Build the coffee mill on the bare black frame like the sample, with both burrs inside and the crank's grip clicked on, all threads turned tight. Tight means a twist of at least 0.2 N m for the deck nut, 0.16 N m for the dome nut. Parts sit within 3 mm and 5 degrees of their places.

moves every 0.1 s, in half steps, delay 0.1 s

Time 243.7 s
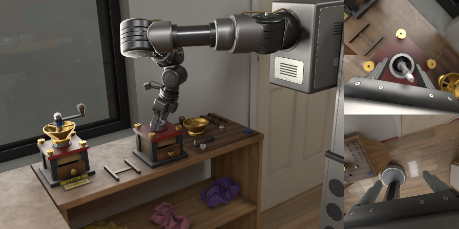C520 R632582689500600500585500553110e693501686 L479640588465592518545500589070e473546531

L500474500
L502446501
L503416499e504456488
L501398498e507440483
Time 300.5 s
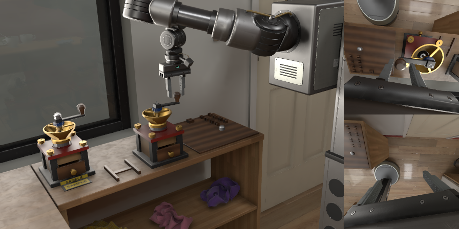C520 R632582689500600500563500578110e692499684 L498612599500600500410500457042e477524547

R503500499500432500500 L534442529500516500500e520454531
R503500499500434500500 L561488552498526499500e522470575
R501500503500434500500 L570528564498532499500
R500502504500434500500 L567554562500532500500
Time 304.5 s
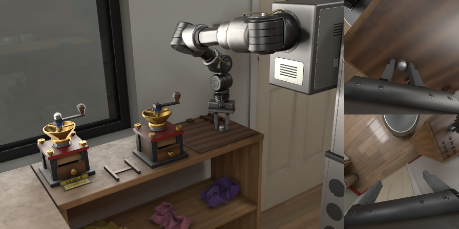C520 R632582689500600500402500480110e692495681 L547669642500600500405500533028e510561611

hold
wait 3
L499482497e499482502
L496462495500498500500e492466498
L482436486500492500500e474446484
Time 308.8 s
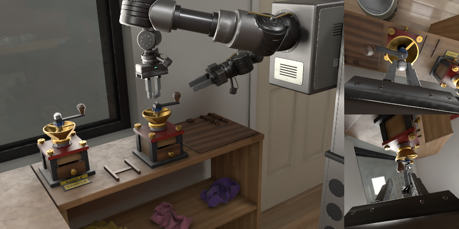C520 R513607602408534481521500402050e614572671 L478611591500600499416500445024e475526533

hold
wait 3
R490504497 L508500493502500501500
R478510495 L516504486
R466516491 L514508487
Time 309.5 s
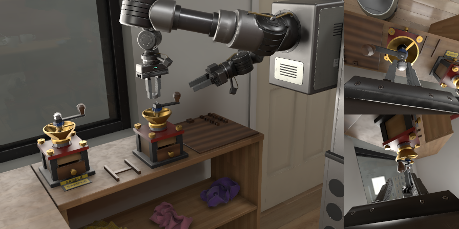C520 R513607603408534481520500402050e613572670 L478611590500600500416500445024e475527532

R458518489 L506508492
R457518491 L502508496
R463514492 L500510500
R465512493 L502510501
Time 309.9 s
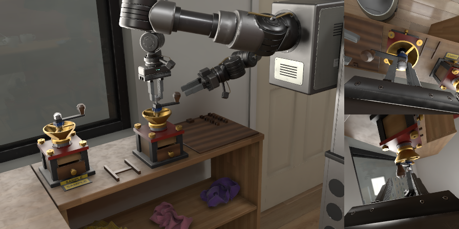C520 R504611601408534481521500402050e609574665 L480613588500600500416500445024e475528530

R467512494 L502508501
R471510494
R481506497500500500480
R490502497
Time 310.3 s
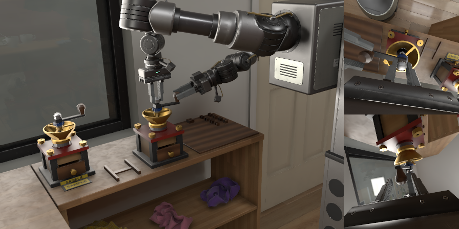C520 R497613599408534481520500402050e605576659 L480615588500600500416500445024e475529530

R496502503
hold
R500500504
hold
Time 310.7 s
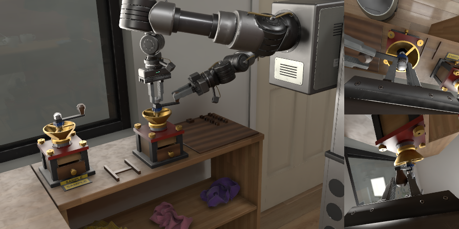C520 R495614599408534481521500402030e604576658 L480615588500600500416500445024e475529530

hold
hold
L503504499
L503506499
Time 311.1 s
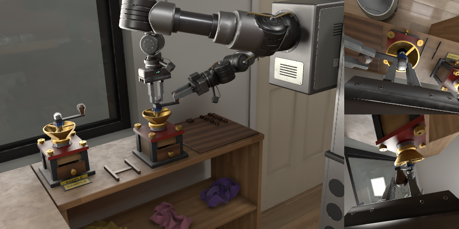C520 R495614600408534481521500402030e604576658 L480615588500600500416500445024e475529530

L500504500
hold
hold
hold
L502500501502546501500e502490496
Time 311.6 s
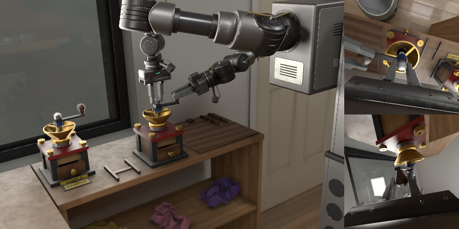C520 R495614600408534481521500402030e604576658 L480616588500600500416500445024e475529531

L502500501502592501500
L502500501502610501500
L500500500500614500500
L500500500500614500500e502494501
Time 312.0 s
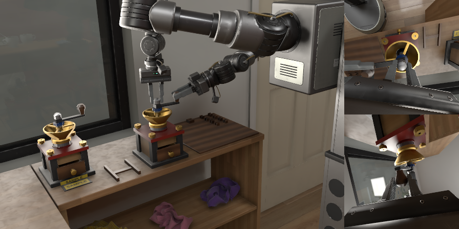C520 R495614599408534481521500402030e604576658 L480616588500600500400500495024e475528530

L500500500502614501500
L501500503502614501500
L499500502502614501500e503492504
L499500502501614503500
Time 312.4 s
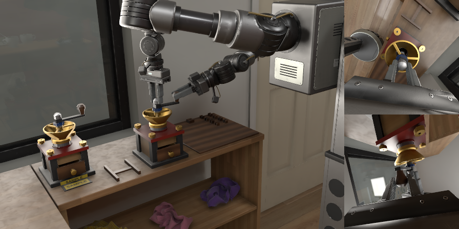C520 R495614599408534481521500402030e604576658 L480616588500600500429500571024e475527531

L500500500503614504500
L500500500504614502500
L499500502502614501500e502494501
L501500503502614501500
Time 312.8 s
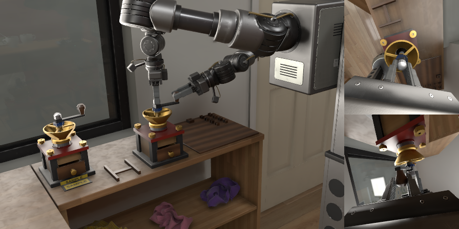C520 R495614599408534481521500402030e604576658 L480616588500600500505500600024e475526531

L501500503502614501500
L501500503502612501500e502492496
L501500503502612501500e498506495
L502500501502614501500
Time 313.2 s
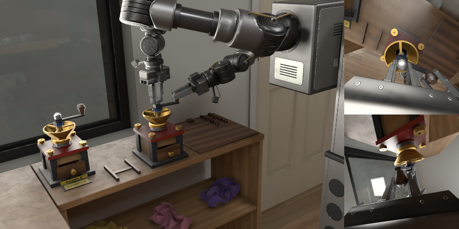C520 R495614599408534481521500402030e604576658 L480616588500600500577500564024e476524532

L500500500503614499500
L500500500503614499500
L502500501502614501500e503492499
L501500503501614503500
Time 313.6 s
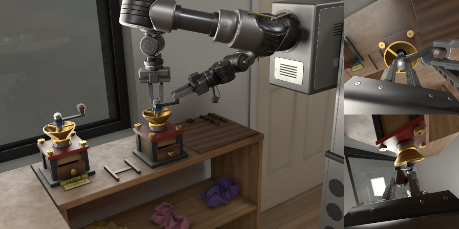C520 R495614599408534481521500402030e604576658 L480616588500600501599500485024e475526531

L501500503500612500500
L499500502500612500500
L499500502502606501511
L500500500502568501500
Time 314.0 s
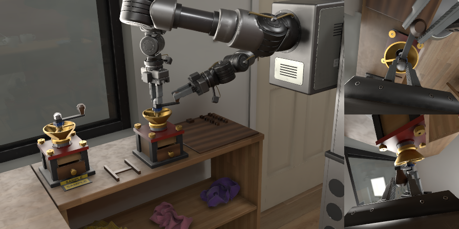C520 R495614599408534481521500402031e604576658 L480616588500600500556500417024e476525531

hold
hold
hold
hold
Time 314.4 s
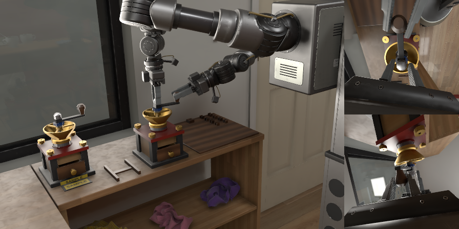C520 R495614600408534481521500402030e604576658 L480616588500600500528500404035e476525531

L502500501500454500500e501496503
L502500501500408500500
L500498500500388500500
L500500500500386500500e499504497
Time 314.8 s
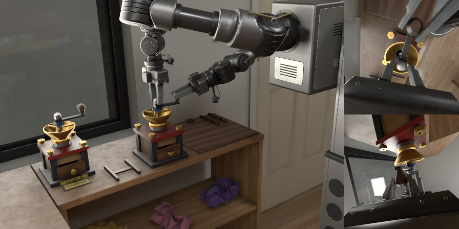C520 R495614600408534481521500402030e604576658 L480616588500600501566500425035e476525531

L500500500500386500500
L500500500501386498500
L500500500501388498500e499502497
L500500500498388499500
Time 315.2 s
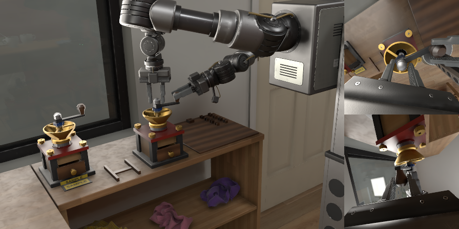C520 R495614600408534481521500402030e604576658 L480616588500600501600500499035e475527531

L502498501498388499500
L502500501500386500500
L501500498500386500500e499506497
L501500498501388498500
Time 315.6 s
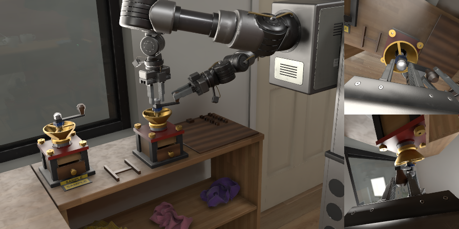C520 R495614600408534481521500402030e604576658 L480616588500600500568500573035e475527531

L500498500501386498500e501500498
L500500500500386500500
L502498501498388499500
L502500501498388499500
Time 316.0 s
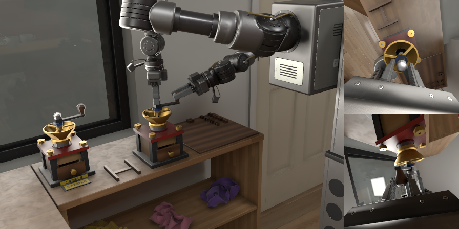C520 R495614599408534481521500402030e604576658 L480616588500600501492499600035e475528530

L500500500500388500500e499504502
L500500500501386498500
L500498500501386498500e500502500
L501500498498388499500
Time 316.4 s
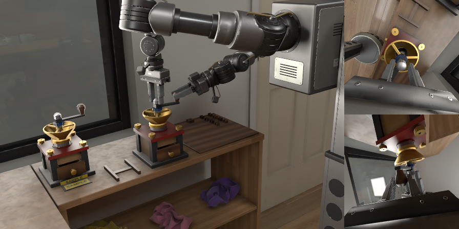C520 R495614600408534481521500402030e604576658 L480616588500600501420500561035e475529530

L502500501500388500500
L502500501501388498500e501500498
L500500500501386498500
L500498500500394500500
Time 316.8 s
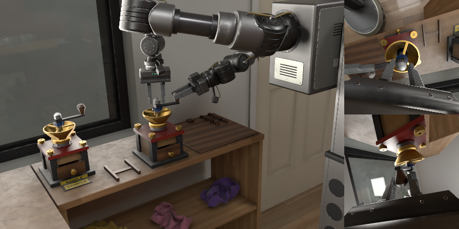C520 R495614600408534481521500402030e604576658 L480616588500600501402500482035e475530530

L501500498498434499500
hold
L502500501500496500500
L502498501502500501465
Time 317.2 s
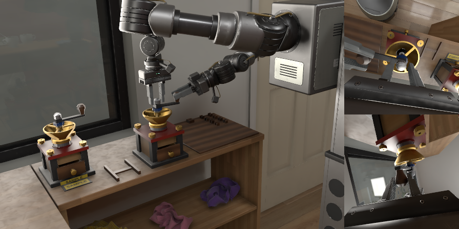C520 R495614600408534481521500402030e604576658 L480616588500600500416500445035e475531530

hold
hold
hold
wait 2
L500500500500546500500
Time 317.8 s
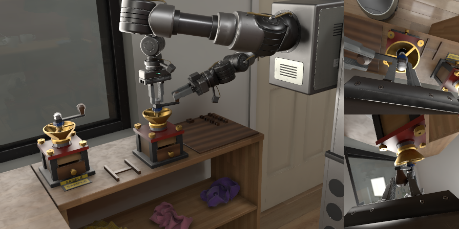C520 R495614600408534481521500402030e604576658 L480616588500600501416500445025e475531530

L500500500500592500500e501496503
L500500500500612500500
L500500500501612503500
L500500500501612503500e502492501
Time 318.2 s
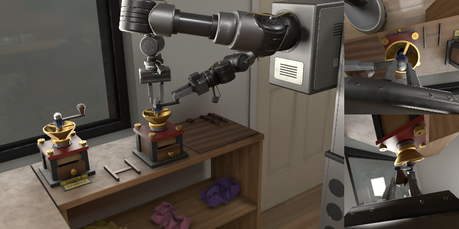C520 R495614599408534481521500402030e604576658 L480616588500600500400500496025e475530530

L500500500499614502500
L500500500499614502500
L500500500502614501500e502494496
L499500502502614501500
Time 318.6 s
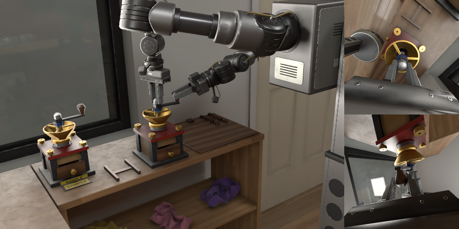C520 R495614599408534481521500402030e604576658 L480616588500600500429500571025e475529531

L499500502502614501500
L499500502501614503500
L501500503504612502500e502492496
L501500503502612501500
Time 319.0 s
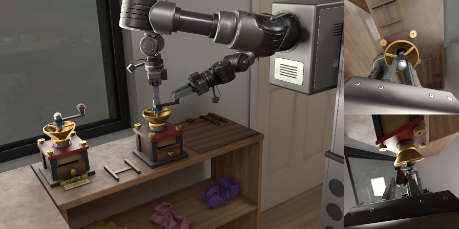C520 R495614599408534481521500402030e604576658 L480616588500600500505500600025e475528531

L502500501502614501500
L502500501502614501500
L499500502503614499500e501496494
L499500502503614499500
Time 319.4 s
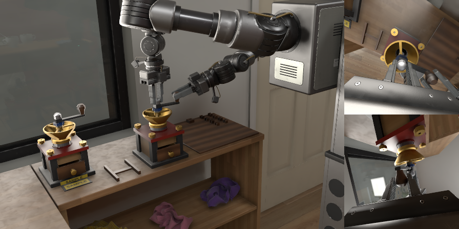C520 R495614599408534481521500402030e604576658 L480616588499600499577501564025e475527531

L502500501502614501500
L502500501502614501500e502492496
L500500500500614500500
L500500500500612500500
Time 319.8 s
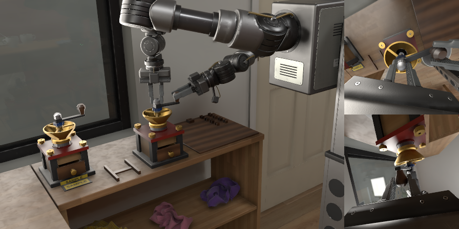C520 R495614599408534481521500402031e604576658 L480616588500600500599500485025e476526531

L500500500502614501500
L500500500502614501500e502496501
L500500500502606501510
L501500503502568501500
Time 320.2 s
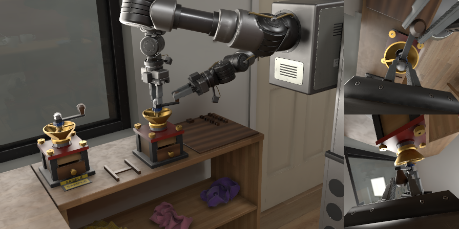C520 R495614599408534481521500402030e604576658 L480616588500600500556500417025e476525531

hold
L500500500499504502500
hold
hold
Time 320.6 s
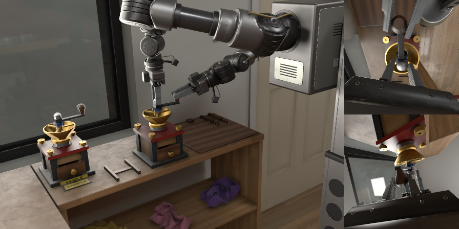C520 R495614600408534481521500402030e604576658 L480616588500600501528501404035e476525531

L500498500500452500500
L500498500501406498500e501500498
L500500500501388498500
L500500500500388500500
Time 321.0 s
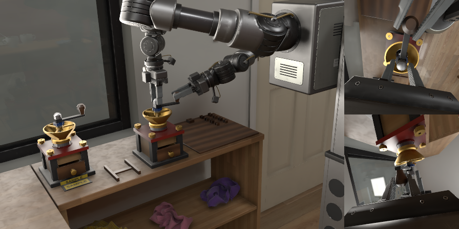C520 R495614600408534481521500402030e604576658 L480616588500600501558501419035e476525531

L501500498498388499500
L502500501501388498500e499504497
L502500501501386498500
L500498500500386500500
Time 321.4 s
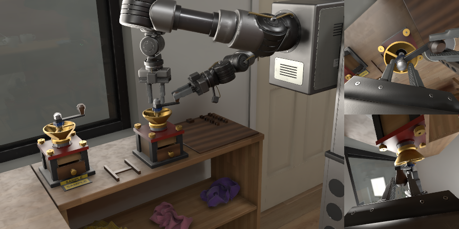C520 R495614600408534481521500402030e604576658 L480616588500600501599500487035e476526531

L500498500498386499500
L500500500498388499500e499500502
L502500501500386500500
L502500501500386500500
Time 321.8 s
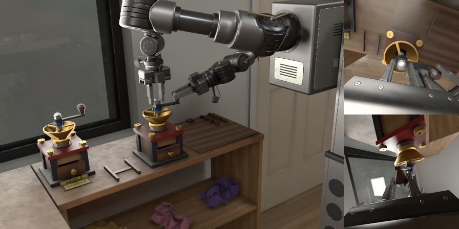C520 R495614600408534481521500402030e604576658 L480616588500600500576500565035e475527531

L501500498501386498500e500502496
L500500500500386500500
L502498501500388500500
L502500501498386499500
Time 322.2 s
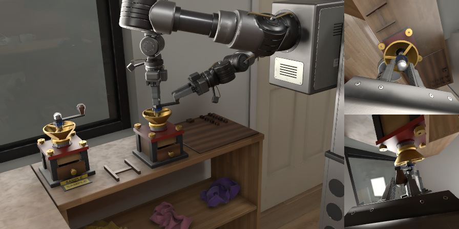C520 R495614599408534481521500402030e604576658 L480616588500600501503499600035e475528530

L500500500499386497500e499506502
L500500500501388498500
L500500500500388500500e499500497
L501500498500386500500
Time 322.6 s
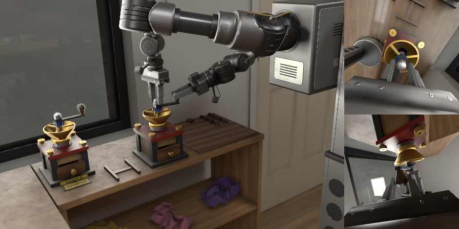C520 R495614600408534481521500402030e604576658 L480616588500600501427500569035e475530530

L502498501500386500500
L503500499499386497500e500504500
L500500500499388497500
L500498500500394500500
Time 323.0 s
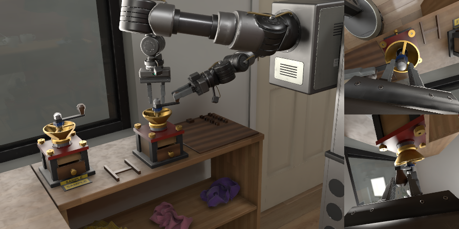C520 R495614600408534481521500402030e604576658 L480616588500600500400500493035e475530530

L500500500500434500500
L500500500500476500500
hold
L502500501500500500465
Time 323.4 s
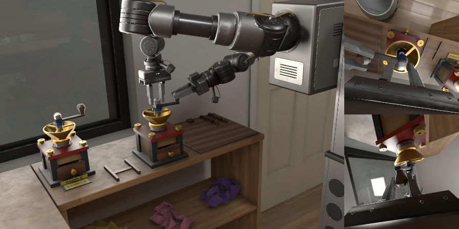C520 R495614600408534481521500402030e604576658 L480616588500600500416500445035e475531530

hold
hold
hold
hold
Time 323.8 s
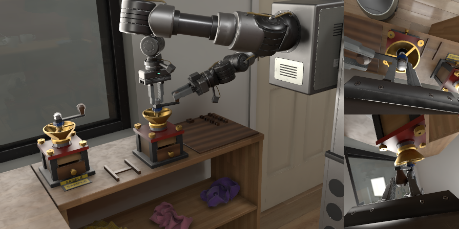C520 R495614600408534481521500402030e604576658 L480616588500600500417500445025e474531530

hold
L501498498500546500500e501492498
L501500498500592500500
L500500500500612500500
L500498500502614501500e503492499
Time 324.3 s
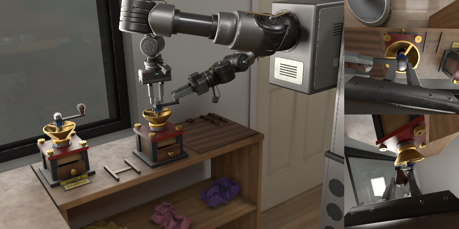C520 R495614600408534481521500402030e604576658 L480616588500600500403500475025e475530530

L500498500502612501500
L500500500501612503500
L499500502501614503500
L499500502501614503500e501494503
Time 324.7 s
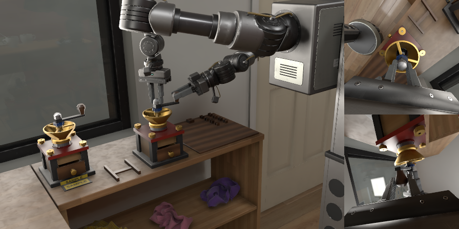C520 R495614599408534481521500402030e604576658 L480616588501600500416500554025e475529530

L500498500501614503500
L502498501502614501500
L501498503502612501500e502494501
L501498503502612501500
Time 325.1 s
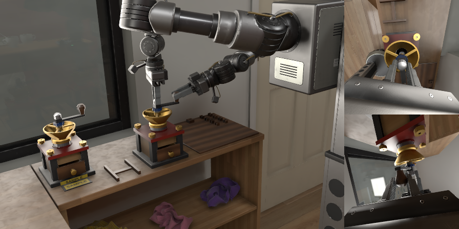C520 R495614599408534481521500402031e604576658 L480616588500600500484500599025e475529531

L501500503502614501500
L501500503502614501500e501496498
L501500503502614501500
L500500500503614499500
